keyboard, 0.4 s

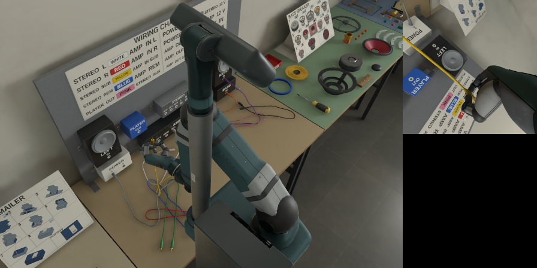R -188 976 779, -25 -5 97, -95 -17 -25, 0, tips 17 35 106, 19 56 108, 7 45 63. Base. Camera 1326, 0 77 64, 100 0 0

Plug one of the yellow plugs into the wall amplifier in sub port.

> a9 r102 w3 i8 e1 j2
